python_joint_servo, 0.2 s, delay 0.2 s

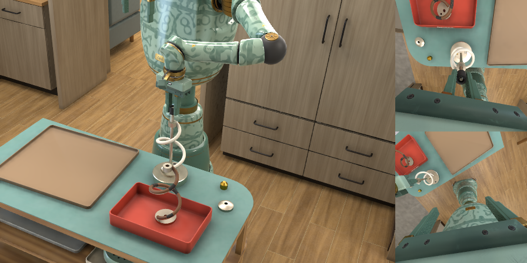R joints 123 10 -91 109 -91 103 -115, 285 23 518, 0 0 -100, 0 -100 0, 110. L joints 73 62 -85 121 109 -102 96, 364 273 281, 0 0 -100, 9 -100 0, 20. Torso joints 513. Base. Camera 1405 1222 1108, -66 -53 -54, -66 75 6
right.servo_j([2.143, 0.169, -1.580, 1.895, -1.589, 1.791, -2.001])
right.gripper.move(0.110)
left.servo_j([1.279, 1.086, -1.488, 2.111, 1.899, -1.780, 1.671])
left.gripper.move(0.020)
torso.move(0.513)
base.move(0.000, 0.000, 0.000)

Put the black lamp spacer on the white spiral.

right.servo_j([2.143, 0.169, -1.579, 1.895, -1.589, 1.791, -2.000])
left.servo_j([1.219, 1.076, -1.497, 2.088, 1.817, -1.723, 1.640])
left.gripper.move(0.010)
